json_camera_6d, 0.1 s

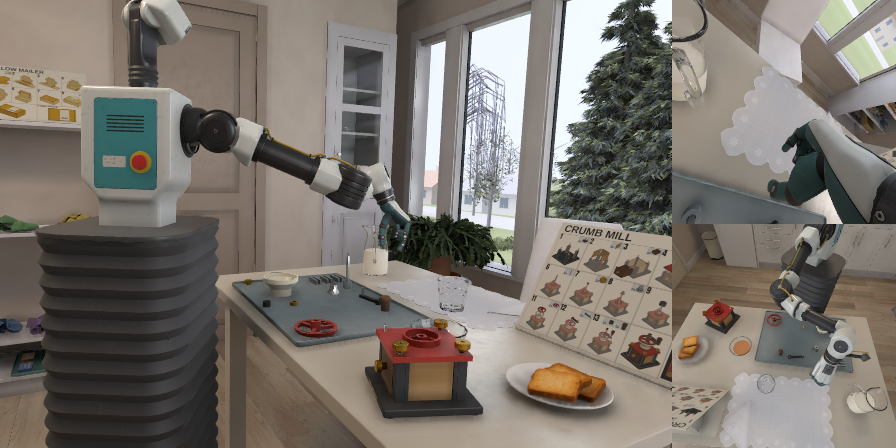R 175 66 1488, -22 97 -10, 92 24 30, 30, tips 15 16 125, 15 78 126, 6 44 74, -10 40 66, -21 39 60. Base. Camera 1143, 3 -99 -12
{"arm": {"position": [0.175, 0.066, 1.488], "rotation": [-0.317, 0.027, 0.948, 0.923, 0.240, 0.302], "gripper": 0.030, "thumb": [0.015, 0.016, 0.125], "index": [0.015, 0.078, 0.126], "middle": [0.006, 0.044, 0.074], "ring": [-0.010, 0.040, 0.066], "little": [-0.021, 0.039, 0.060]}, "base": [0.000, 0.000, 0.000]}

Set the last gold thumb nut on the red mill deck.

{"arm": {"position": [0.150, 0.068, 1.495], "rotation": [-0.464, 0.058, 0.884, 0.856, 0.285, 0.431], "gripper": 0.030, "thumb": [0.015, 0.016, 0.125], "index": [0.015, 0.078, 0.126], "middle": [0.006, 0.044, 0.074], "ring": [-0.010, 0.040, 0.066], "little": [-0.021, 0.039, 0.060]}, "base": [0.000, 0.000, 0.000]}
